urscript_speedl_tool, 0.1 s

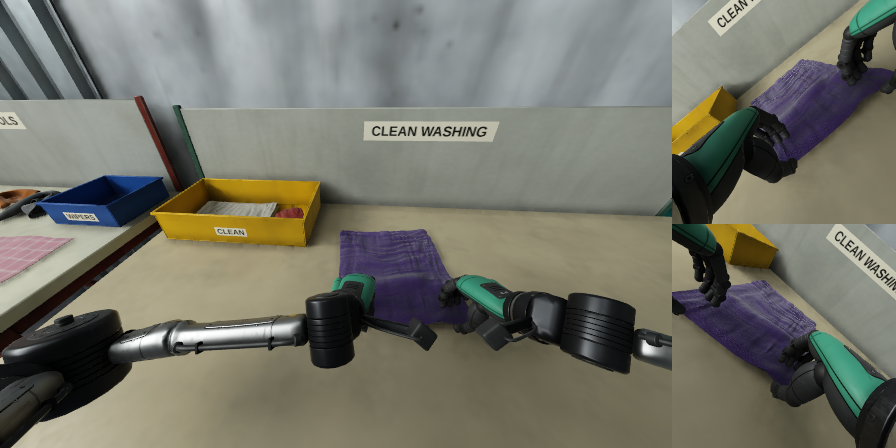R 227 408 271, -12 98 18, -16 -20 97, 33, tips 15 22 124, 21 71 125, 4 71 125, -13 71 122, -28 73 109. L 54 406 275, 14 97 18, -22 21 -95, 34, tips 15 -22 124, 21 -71 125, 4 -71 125, -12 -71 121, -27 -73 109. Base. Head 6 24. Camera 1267, -1 56 83, 100 2 0

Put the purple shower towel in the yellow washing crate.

speedl(in_tool([0.000, 0.000, 0.000, 0.00, 0.00, 0.00]), a=5) # right
rq_move(166) # right
set_thumb([0.000, 0.000, 0.000]) # right
set_index([0.000, 0.000, 0.000]) # right
set_middle([0.000, 0.000, 0.000]) # right
set_ring([0.000, 0.000, 0.000]) # right
set_little([0.000, 0.000, 0.000]) # right
speedl(in_tool([0.000, 0.000, 0.000, 0.00, 0.00, 0.00]), a=5) # left
rq_move(166) # left
set_thumb([0.000, 0.000, 0.000]) # left
set_index([0.000, 0.000, 0.000]) # left
set_middle([0.000, 0.000, 0.000]) # left
set_ring([0.000, 0.000, 0.000]) # left
set_little([0.000, 0.000, 0.000]) # left
set_base([0.000, 0.000, 0.00])
set_head([0.00, 0.00])
